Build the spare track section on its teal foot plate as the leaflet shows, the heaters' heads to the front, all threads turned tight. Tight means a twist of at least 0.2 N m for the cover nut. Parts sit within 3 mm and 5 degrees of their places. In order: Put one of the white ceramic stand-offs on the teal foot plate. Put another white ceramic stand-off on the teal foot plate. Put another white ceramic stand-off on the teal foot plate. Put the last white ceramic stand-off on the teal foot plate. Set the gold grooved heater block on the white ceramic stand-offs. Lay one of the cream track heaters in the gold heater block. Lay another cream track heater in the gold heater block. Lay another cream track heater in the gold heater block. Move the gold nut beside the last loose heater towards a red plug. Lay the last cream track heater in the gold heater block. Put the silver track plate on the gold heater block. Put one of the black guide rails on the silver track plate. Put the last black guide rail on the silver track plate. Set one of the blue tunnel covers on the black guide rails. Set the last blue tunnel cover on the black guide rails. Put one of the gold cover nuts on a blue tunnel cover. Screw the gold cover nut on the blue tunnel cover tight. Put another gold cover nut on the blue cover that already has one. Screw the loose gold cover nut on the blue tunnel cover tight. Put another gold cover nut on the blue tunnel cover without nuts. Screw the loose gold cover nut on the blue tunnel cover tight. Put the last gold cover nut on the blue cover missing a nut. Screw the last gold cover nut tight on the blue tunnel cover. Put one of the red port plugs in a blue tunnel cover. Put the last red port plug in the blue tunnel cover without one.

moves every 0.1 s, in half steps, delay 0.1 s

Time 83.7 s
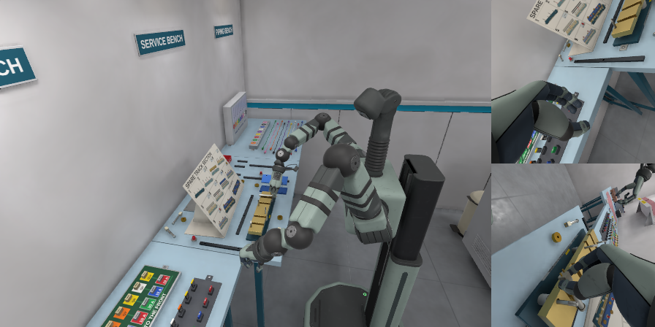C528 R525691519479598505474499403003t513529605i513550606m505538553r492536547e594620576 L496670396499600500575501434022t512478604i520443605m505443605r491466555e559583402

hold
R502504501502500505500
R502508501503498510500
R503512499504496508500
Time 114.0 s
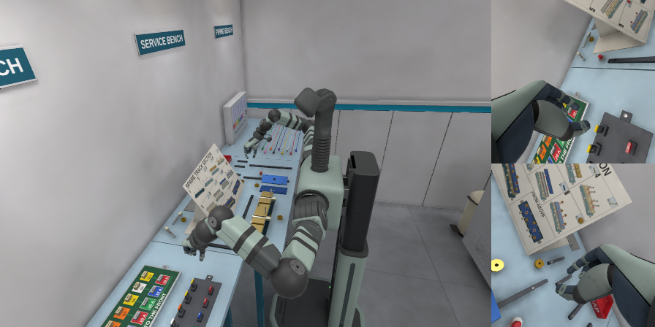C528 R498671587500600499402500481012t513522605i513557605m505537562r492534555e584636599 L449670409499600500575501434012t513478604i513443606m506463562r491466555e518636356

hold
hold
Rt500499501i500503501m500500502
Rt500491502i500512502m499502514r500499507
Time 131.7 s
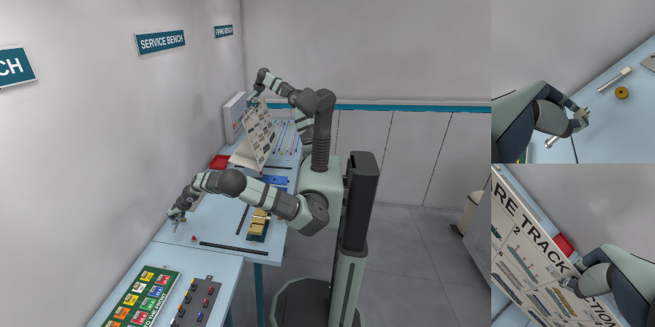C528 R509612614524597493407525526000t513532604i518542605m503542605r490541602e558584560 L417687478503599515598500481004t513473605i513452606m506462552r491464547e484609423

Rm501498499 L549480484496564500500
L551480485495564502500t501489497
L551482485494564504500
L550480487496564505500
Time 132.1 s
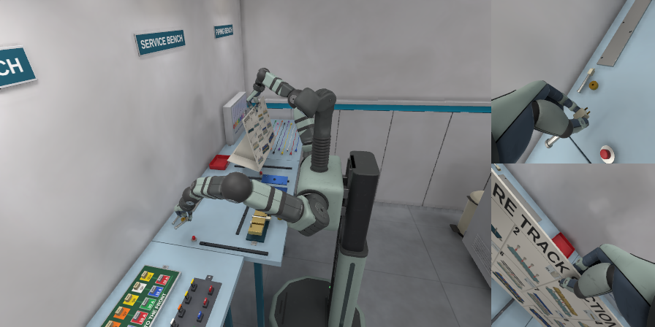C528 R509612614524597493407525526000t513532604i518542605m504542605r490541602e558584560 L428683476507599509578500437004t513473605i513452606m506462552r491464547e488605410

L550480487497564503500
L551480485497564503500
L551482485498564506500
L551480485500564506500e508498484
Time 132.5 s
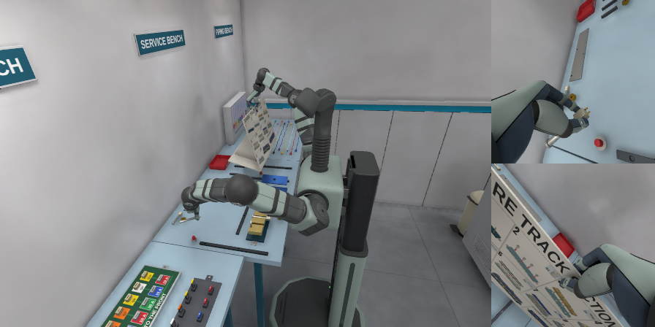C528 R509612614524597493407525526000t513532604i518542605m504542605r490541602e558584560 L440679472505600502533500406004t513473605i513452606m506462552r491464547e492603403

L551480485500564506500e506498489
L550478487500564506500t502487496i502512496e506494496
L545482487500558506500t502489496i502511496
L538486489500548504500t502489497
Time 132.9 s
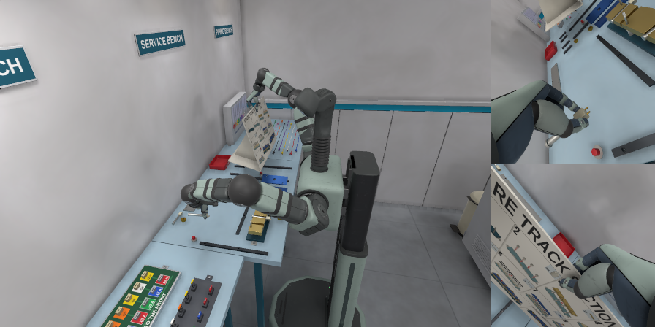C528 R509612614524597493407525526000t513532604i518542605m504542605r490541602e558584560 L450675469500600500486500401004t513473604i514452606m506462552r491464547e494601401

L525490490499530502500
L510496495500512500500t501489497i501511496
hold
hold
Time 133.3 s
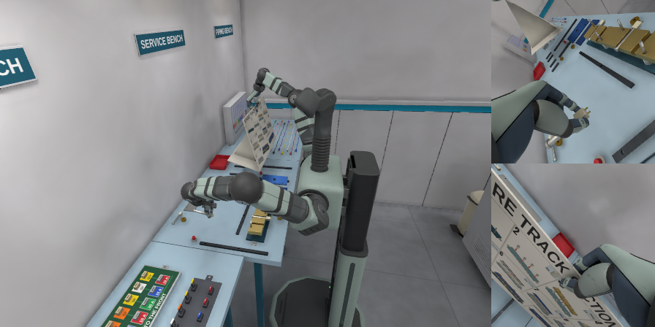C528 R509612614524597493407525526000t513532604i518542605m504542605r490541602e558584560 L453674468500600500473500404004t513474605i513452606m506462552r491464547e495600401

hold
L503498497 B496496500
B486486501
L506496500 B475474501
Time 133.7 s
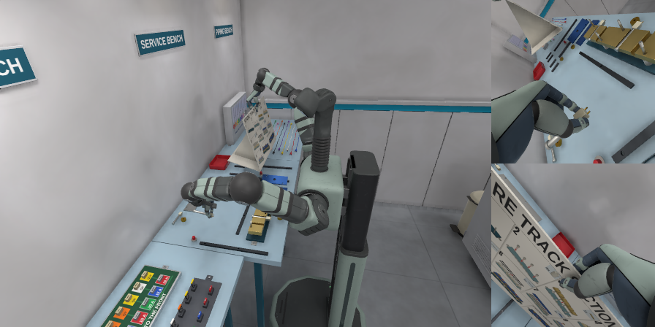C528 R510612615524597493407525526000t513532604i518542605m504542605r490541602e561584562 L454675469500600501473501404004t513474605i513452606m506462552r491464547e498600403

B468467501
B466465501
B471470502
B481480501
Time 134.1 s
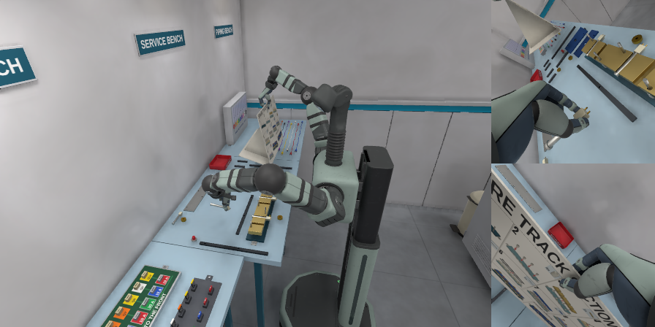C528 R528612626523597493406524525000t512532604i518541605m504543605r490542602e575584570 L473673479499600500473500404004t513474605i513452606m506462552r491464547e512600410

hold
hold
hold
hold
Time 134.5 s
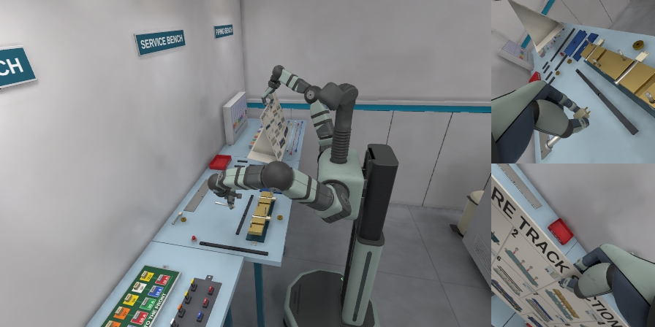C528 R528612626524597494407525525000t512532604i518542605m504543605r490542602e579584573 L474674480500600500474501404004t513474605i513452606m506462552r491464547e517600414

hold
hold
hold
hold
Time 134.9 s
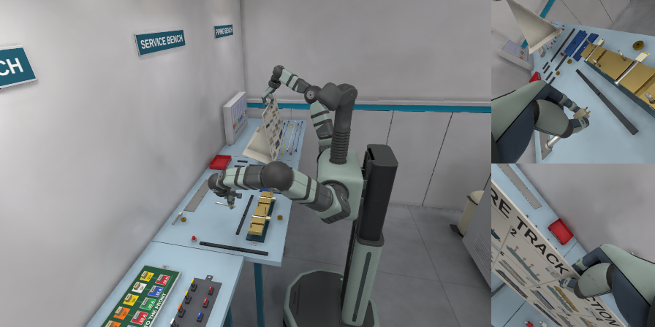C528 R531612627523597493406525525000t512532604i518541605m504543605r490542602e580584573 L475673481499600500473500404004t513474605i513452606m506462552r491464547e518600414

hold
hold
L503480497
L508464496
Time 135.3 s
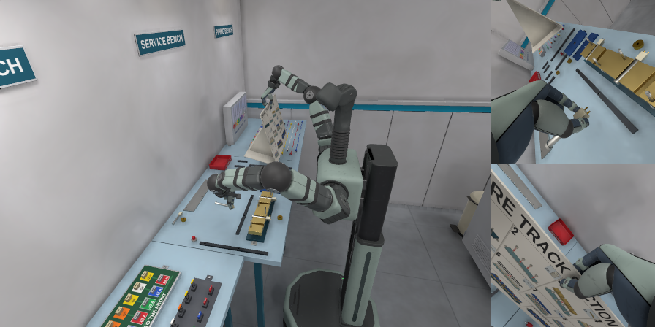C528 R530612627524597493407525525000t512532604i518541605m504543605r490542602e580584573 L475674481500600500473500404004t513474605i513452606m506462552r491464547e517600414

L526468493499500497500
L550488487498500493500
L570520479497500490500
L584546474498502489500
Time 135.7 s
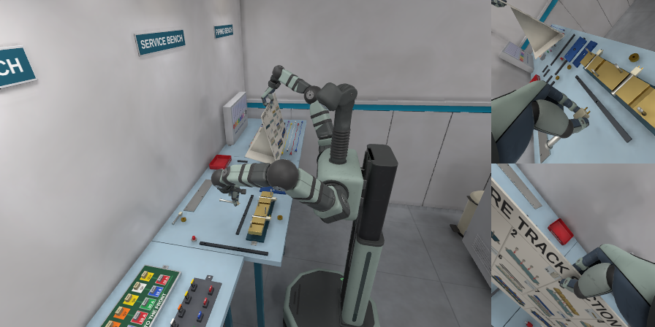C528 R530612627524597493407525525000t512532604i518541605m504543605r490542602e580584573 L482669479503600499474500404004t513474605i513452606m506462552r491464547e522597411

L590560472497502486500
L587560473497502486500
L579556476498500489500t500489497
L570550479497500490500
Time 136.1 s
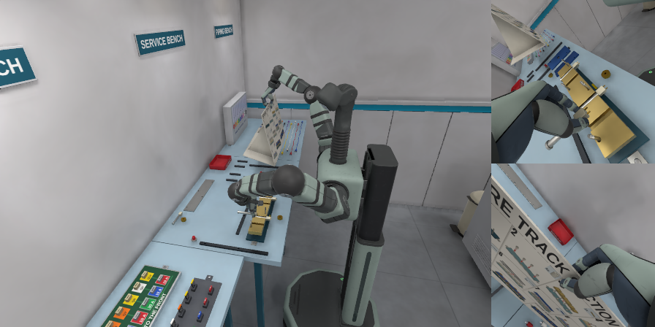C528 R530612627524597493407525525000t512532604i518541605m504543605r490542602e580584573 L503684473514599497473501404004t513474605i513452606m506462552r491464547e525599403

L551540485e492516488
Rt503526487i498481489r501495498 L531530490500502496500
L515518495
hold
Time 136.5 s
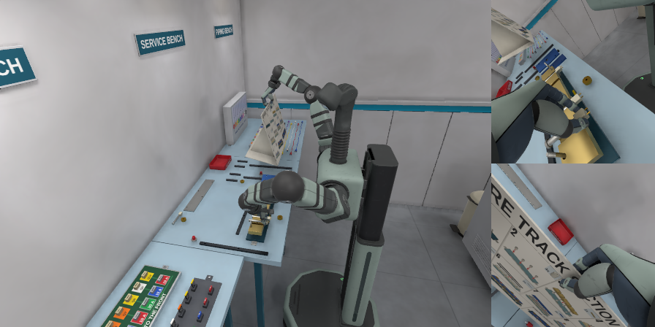C528 R530612627524597493407525525000t512532604i517541605m504543605r490542602e580584573 L511691471517598496472501404004t513474605i513452606m506462552r491464547e523601401

hold
hold
L503506499499496502500
L504516501497494501500
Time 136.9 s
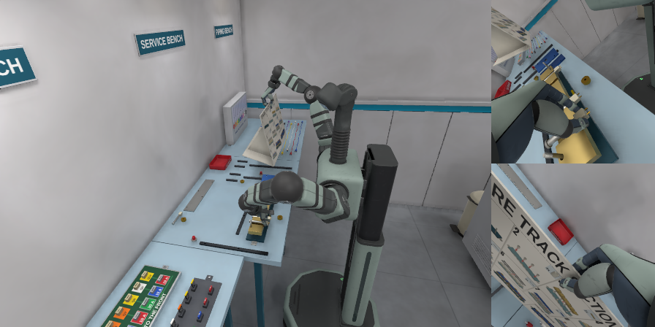C528 R530612627524597493407525525000t512532604i517542605m504543605r490541602e580584573 L511691471517598496472501404004t513474605i513452606m506462552r491464547e523601401

L502518501
L502516501500498500500
L503510499
hold
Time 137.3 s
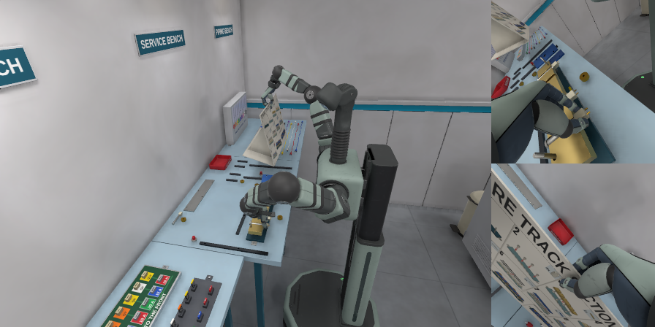C528 R530612627524597493407525525000t512532604i517542605m504543605r490541602e580584573 L511695472518598495475500403004t513474605i513452606m506462552r491464547e521603403

hold
hold
L501498498
Lt501494499i501505499
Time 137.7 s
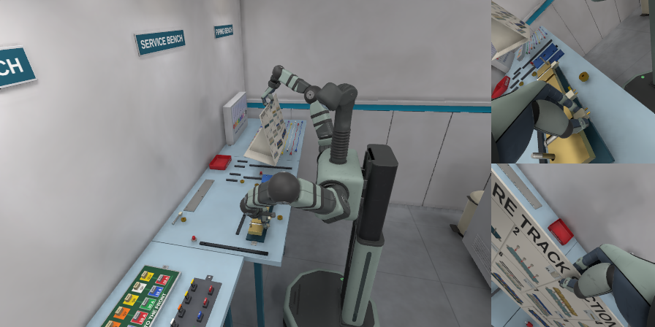C528 R530612627524597493407525525000t512532604i517542605m504543605r490541602e580584573 L511695471517598495475500403004t513474605i513452606m506462552r491464547e521603403

Lt499500500i500501500
Lt500501500i500500499
Li500500499
Lt500501500i500499500
